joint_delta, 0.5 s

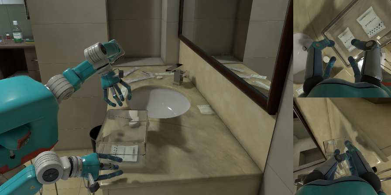R joints 73 16 -39 88 59 -48 -131, 564 143 58, 34 87 -36, -80 6 -60, 0, tips 0 19 112, 18 0 131, 0 23 130, -18 0 131. L joints 151 103 -103 135 -78 94 9, 380 355 162, 43 17 -89, 62 -77 15, 57, tips 0 38 123, 33 0 122, 0 -33 122, -32 0 122. Torso joints 202. Camera 1040 -292 583, -58 71 -40, 78 63 0

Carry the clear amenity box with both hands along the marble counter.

R480510498549464487543500t500502498i500500500m500497499r500500500 L473652503447541470483505t500500500i505500501m500495501r495500501
